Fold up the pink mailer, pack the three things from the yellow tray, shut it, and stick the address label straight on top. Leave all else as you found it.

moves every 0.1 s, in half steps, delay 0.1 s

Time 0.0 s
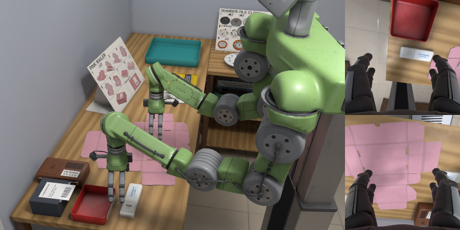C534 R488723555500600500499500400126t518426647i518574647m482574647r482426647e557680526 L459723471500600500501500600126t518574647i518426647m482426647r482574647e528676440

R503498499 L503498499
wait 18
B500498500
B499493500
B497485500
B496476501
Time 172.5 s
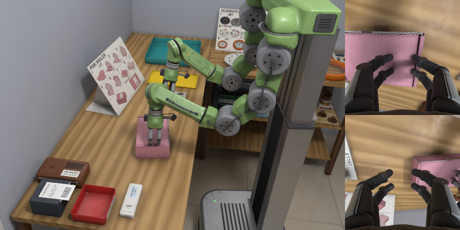C534 R498728627484598486505486401040t518472647i518528646m482528647r482471647e577702628 L486744562496599509503510401039t519527646i518472646m482472647r482528645e560699536

R501500498
R499500497
hold
Lt500502500
Lt501502500
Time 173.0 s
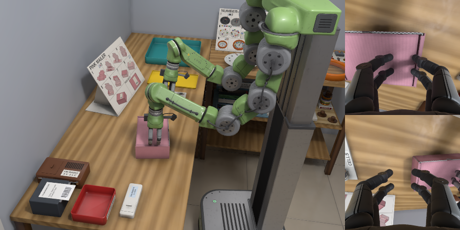C534 R498729627484598486505486401040t518472647i518528646m482528647r482471647e576702628 L486744562496599509503509400040t518528647i518472646m482472647r482528646e560699536

hold
R483496489500500496500t500502500i500499500m500498500r500503500 L504488500503502499500t501500500i500501500m500501500r500500501
R455488469500500491500t500506499i500493499m500492499r500509498 L503448499501504503500t500497500i500503500m500504499r500496500
R429482454500498487500t500502500i500498500m500498500r500503500 L494420499497508510500t500493498i500509498m500509498r500490497
R423480448500498487500t500504499i500495499m500495499r500506499 L487426500492518516500t500499500i500500501m500499500r500500499
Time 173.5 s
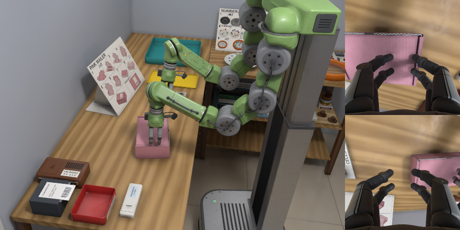C534 R494728625487598486504486401036t518474647i518526646m482526646r482474647e571701628 L486740562495599509502509400039t519527647i518473646m482473646r482527647e560699536

R425478449500500487500t500499500i500501500m500502500r500498500 L483452502486526518500i500498501m500497501
R427478450500500487500r500498500 L483470502483530516500r500505501
R442482460501500489500i500502501 L483482502483530516500t500502500
R470490480500500496500 L483490502483530518500
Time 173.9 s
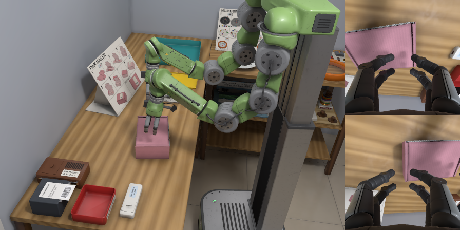C534 R478724614498599486504486401032t518476646i518524646m482524646r482476646e551692626 L482729562485599502486500401036t519526646i518474647m482474646r482526646e559696538

L483494502483530518500
L483492502482530517500
L483490502482528517500
L483494502483528518500
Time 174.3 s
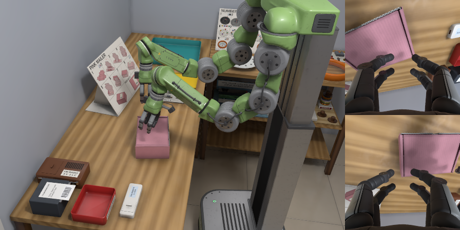C534 R474723612500599486503486401034t518475646i518525647m482525646r482475646e546689624 L478727562473596495466486407038t519527646i518474647m482473647r482527646e561697539

L481496501483530518500
L481494501483530518500
L481494501482530517500
L481494501482530517500
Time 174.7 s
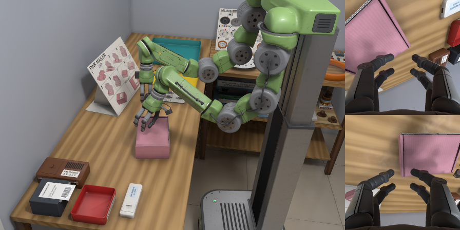C534 R474723612500599486503486401034t518475646i518525647m482525646r482475646e546690624 L474726563461592491452472417038t519527646i518474647m482473647r482527646e564698539

L483494502484530517500
L483494502483530518500
R503498499 L482494500483530518500
L482494500483530518500
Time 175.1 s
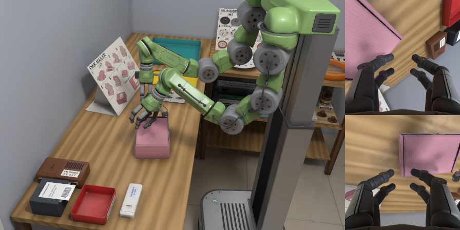C534 R474723612500599486503486401034t518475646i518525647m482525646r482475646e546690624 L469725563447584490439454435038t519527646i518474647m482473647r482527646e567700539

L482496500483528518500
L482494500483528518500
L482494500482530517500
L482494500483530516500
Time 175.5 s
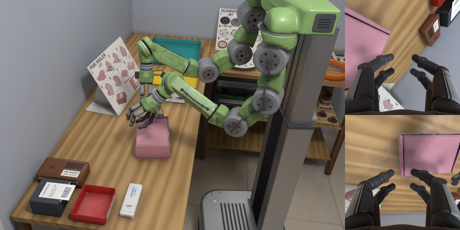C534 R474723612500599486503486401034t518475646i518525647m482525646r482475646e546690624 L464724563435576493434439455038t519527646i518474647m482473647r482527646e571702537

L482494500483530518500
L480494499483530518500
L482494500483530518500
L482494500483530518500
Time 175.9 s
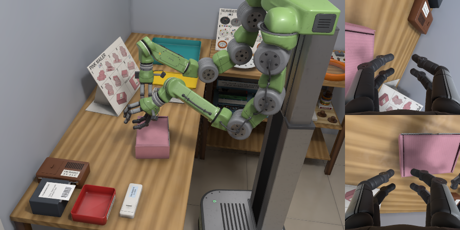C534 R474723612500599486503486401034t518475646i518525647m482525646r482475646e546690624 L460722564426567499435427478038t519527646i518474647m482473647r482527646e574703535

L482494500483530518500
L480496499483528518500
L485496499486522513500
L494496499494512508500
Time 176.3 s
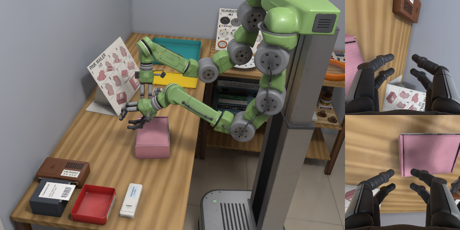C534 R474723612500599486503486401034t518475646i518525647m482525646r482475646e546690624 L456721564419559507441419497038t519527646i518474647m482473647r482527646e576704533

hold
hold
hold
L502500501
hold
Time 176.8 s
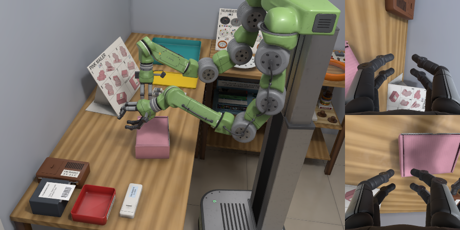C534 R474723612500599486503486401034t518475646i518525647m482525646r482475646e546690624 L454721564417555510445417505038t519527646i518474647m482473647r482527646e577704532

hold
R504498500
hold
hold
hold
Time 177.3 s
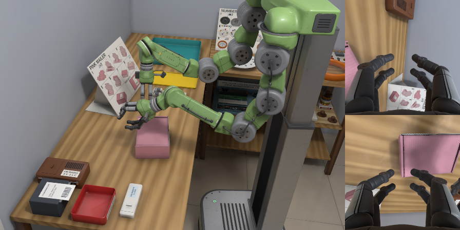C534 R475723612500599486503486401034t518475646i518525647m482525646r482475646e546690625 L454721564417555510445417505038t519527646i518474647m482473647r482527646e577704532

hold
B501505500
B504514500
B507525500
B509535500
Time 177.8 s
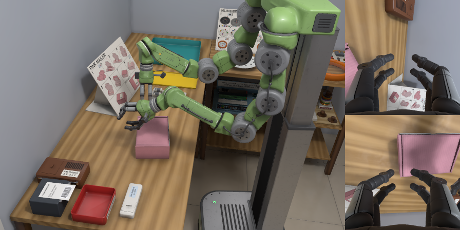C534 R474723610500599486503486401034t518475646i518525647m482525646r482475646e546690622 L453721562417555510445416506038t519527646i518474647m482473647r482527646e576704530

B511545500
B514553500
L503498495500500500500 B516558500
B516562500
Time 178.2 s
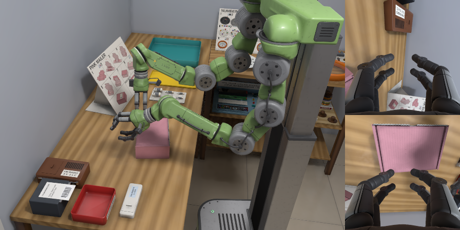C534 R469723589500599486503486401034t518475646i518525647m482525646r482475646e541690605 L448721542417555510445417505038t519527646i518474647m482473647r482527646e572704513

R501498503 B517566500
B517567500
B518567500
B517565500
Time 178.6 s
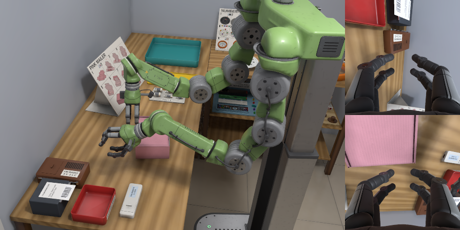C534 R462723567500599486503486401034t518475646i518525647m482525646r482475646e534689579 L442721519417555510445417505038t519527646i518474647m482473647r482527646e564704487

B516561500
B514555500
B512548500
B510540500
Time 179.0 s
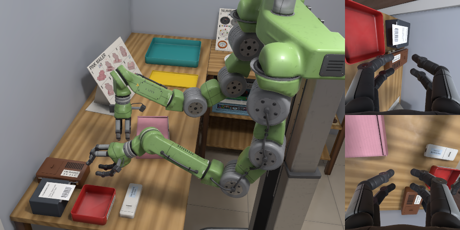C534 R455723538500599487503487401034t518475646i518525647m482525646r482475646e527689554 L434721490417555511445417505038t519527646i518474647m482473647r482527646e558704462

B508530500
B505520500
B502510500
hold
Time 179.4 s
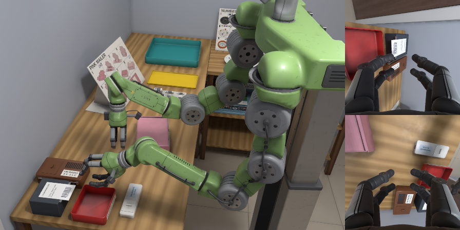C534 R452723527500599487503487401034t518475646i518525647m482525646r482475646e524690540 L431721479417555510445417505038t519527646i518474647m482473647r482527646e554704448

hold
hold
hold
hold
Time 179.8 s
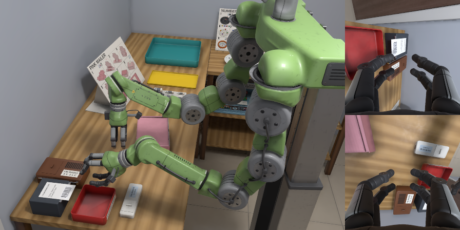C534 R452723528500599486503486401034t518475646i518525647m482525646r482475646e524690540 L432721480417555510445417505038t519527646i518474647m482473647r482527646e554704448

hold
hold
hold
hold
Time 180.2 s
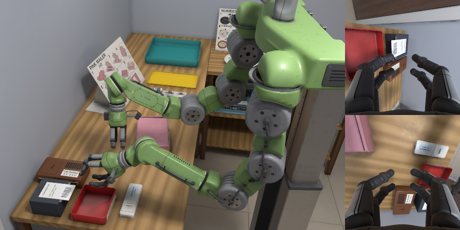C534 R452723527500599486503486401034t518475646i518525647m482525646r482475646e524689540 L431721479417555510445417505038t519527646i518474647m482473647r482527646e554704448

L487540500501500512500t500496500i500505500m500505500r500496500
L470580498500500522500
L459604496499500527500t500496500i500505500m500505500r500496500
L455594499502500526500t500496500i500505500m500505500r500496500
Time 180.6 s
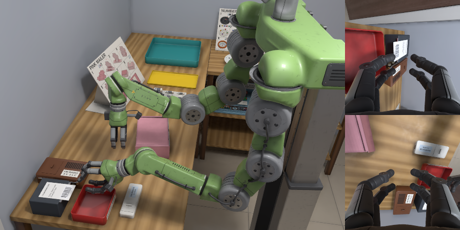C534 R452723527500599486503486401034t518475646i518525647m482525646r482475646e524690540 L427731479413547510453412505031t519524646i518477647m482477647r482524646e555705447

L453578503502500522500t500496500i500505500m500505500r500496500
L450558505502502517500t500496500i500505500m500505500r500496500
L449532507t500496500i500505500m500505500r500496500
L453514507t500496500i500505500m500505500r500496500
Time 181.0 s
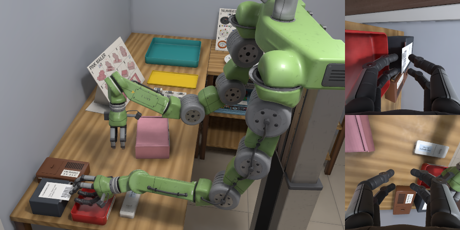C534 R452723527500599486503486401034t518475646i518525647m482525646r482475646e524690540 L418744479407536511464407504022t519520646i518482647m482482647r482520646e548706449

L470500505499500502500t500496500i500505500m500505500r500496500
Lt500496500i500505500m500505500r500496500
Lt500496500i500505500m500505500r500496500
Lt500496500i500506500m500505500r500496500
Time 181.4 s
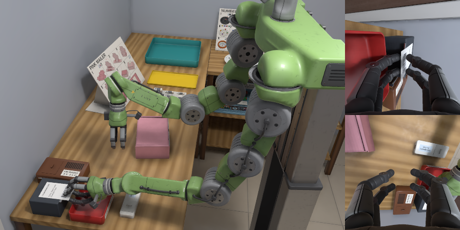C534 R452723527500599486503486401034t518475646i518525647m482525646r482475646e524690540 L411747481407534511466406505011t519515646i518488647m482488647r482515646e541704451

Lt500496500i500506500m500505500r500496500
Lt500496500i500505500m500505500r500496500
Lt500496500r500496500
Lt500496500r500496500
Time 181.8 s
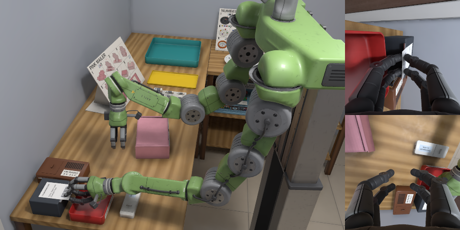C534 R452723527500599486503486401034t518475646i518525647m482525646r482475646e524689540 L411746481407534511466406505000t519509646i518494647m482494647r482510646e541704451

Lt500501500r500495500
Lt500495497i500511495m500510495r500492496
Lt500489494i500520489m500519490r500484492
Lt500483491i500525485m500525485r500478487
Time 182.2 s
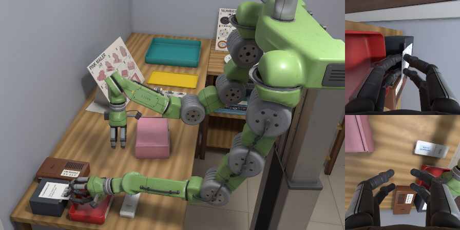C534 R452723527500599486503486401034t518475646i518525647m482525646r482475646e524689540 L411746481407534511466406504000t519508646i518496647m482495647r482508647e541704451

L503498499m500523486
L510482498m500522487
L520464497r500478488
L531446496
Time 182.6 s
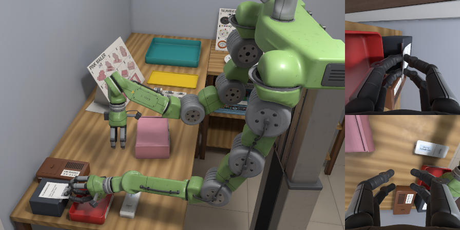C534 R452723527500599486503486401034t518475646i518525647m482525646r482475646e524690540 L412744480407534511466406504000t519507646i518497646m482497646r482508646e541704451

L536432496
L540420496501500498500
L545414497
L557418503500498496500
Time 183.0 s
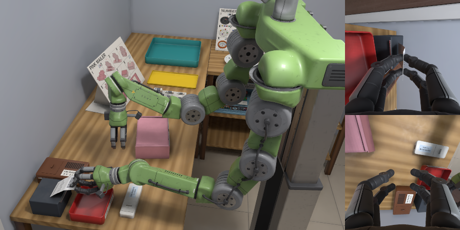C534 R452723527500599486503486401034t518475646i518525647m482525646r482475646e524689540 L418733480407535511465406504000t519507646i518497646m482497646r482508646e550705449

L576432511
L593458522499494497500
L603482527500492500500
L606494531500492500500
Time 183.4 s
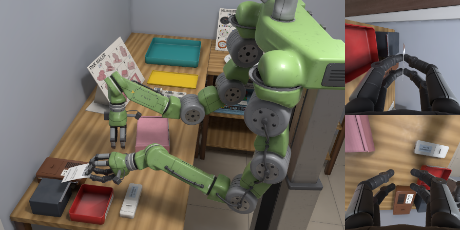C534 R452723527500599486503486401034t518475646i518525647m482525646r482475646e524689540 L435719482408538509462407504000t519507646i518497646m482497646r482508646e561706445

L607498534500492500500
L606500535499492502500
L605500533499492502500
L605498533500492500500
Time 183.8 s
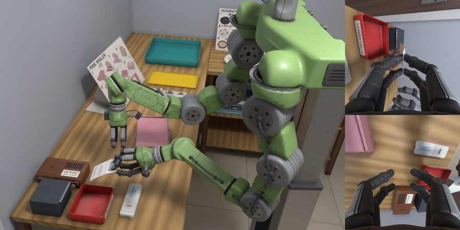C534 R452723527500599486503486401034t518475646i518525647m482525646r482475646e524689540 L455719488407538504462407502000t519507646i518497646m482497646r482508646e573705438

L600498530502494501500
L566498521
hold
L504500502500498500500
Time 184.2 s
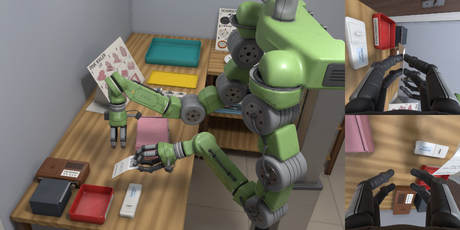C534 R452723527500599486503486401034t518475646i518525647m482525646r482475646e524689540 L473718493407537501463407500000t519507646i518497646m482497646r482508646e575704430

hold
hold
hold
Li500522487r500478487
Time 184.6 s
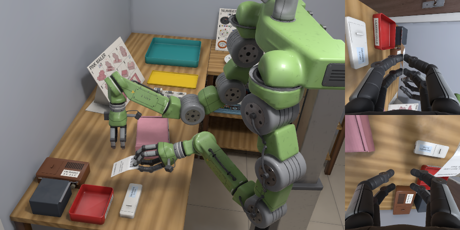C534 R452723527500599486503486401034t518475646i518525647m482525646r482475646e524689540 L473718494407537500463407500000t519507646i518497646m482497646r482508646e575704431

L504498500
L504498502
hold
hold
